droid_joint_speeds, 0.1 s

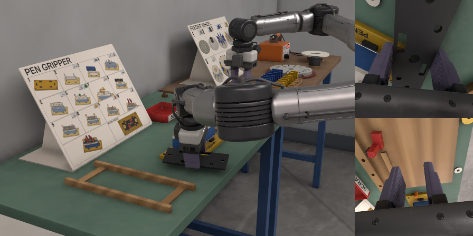R joints 110 76 -111 115 94 -87 -33, 429 -415 138, 0 0 -100, -95 32 0, 30. L joints 87 23 -101 93 94 -65 61, 525 19 36, -3 -26 -97, 11 96 -26, 56. Torso joints 288. Base. Camera 379 1118 518, 16 -93 -32, -99 -17 0

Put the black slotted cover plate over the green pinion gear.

[0.19, -0.02, -0.43, 0.02, -0.06, 0.24, 0.00, 0.68, 0.10, 0.00, -0.01, 0.01, 0.10, -0.03, 0.00, 0.48, 0.069, 0.000, 0.000, 0.00]
